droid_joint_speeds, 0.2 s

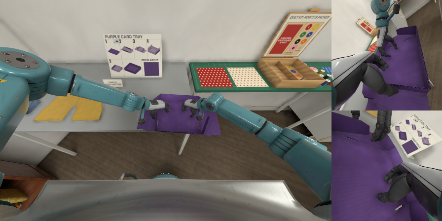R joints 44 35 -60 88 46 -47 6, 512 -140 18, 0 0 -100, 77 63 0, 43, tips 15 18 125, 21 76 125, 4 76 125. L joints 95 23 -132 97 22 -13 74, 469 29 68, 6 -10 -99, -51 85 -12, 64, tips 14 -7 124, 21 -85 125, 4 -86 125. Torso joints 355. Base. Head 0 55. Camera 123 0 601, 57 0 -82, 0 -100 0

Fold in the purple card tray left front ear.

[0.00, 0.00, 0.00, 0.00, 0.00, 0.00, 0.00, 0.51, 0.000, 0.000, 0.000, 0.000, 0.000, 0.000, 0.000, 0.000, 0.000, 0.09, -0.30, -0.14, -0.15, 0.09, 0.24, -0.07, 0.35, 0.000, 0.000, 0.000, 0.000, 0.000, 0.000, 0.000, 0.000, 0.000, 0.000, 0.000, 0.000, 0.00, 0.00, 0.00]
